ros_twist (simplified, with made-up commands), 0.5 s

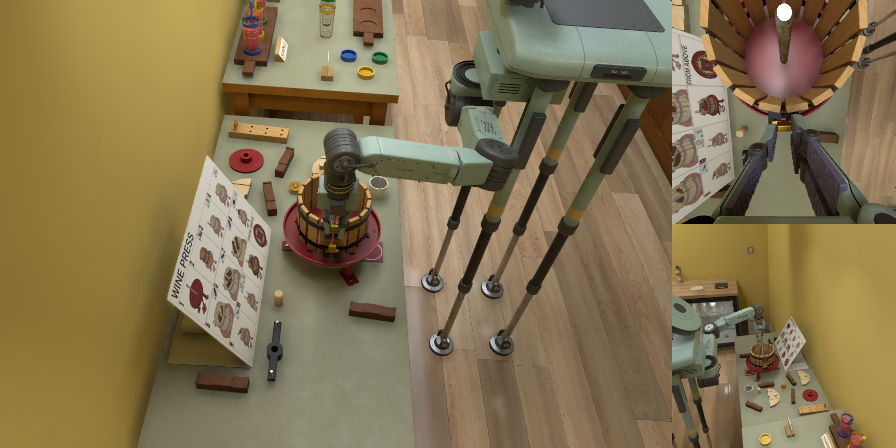R 583 424 222, 0 -8 -100, -100 0 0, 17. Base. Camera 623 1274 1180, -3 -67 -74, -100 -2 6

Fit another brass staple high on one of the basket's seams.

twist: {linear: {x: 0.000, y: 0.000, z: -0.004}, angular: {x: 0.00, y: 0.00, z: 0.00}}
gripper: {position: 0.027}
cmd_vel: {linear: {x: 0.000, y: 0.000}, angular: {z: 0.000}}
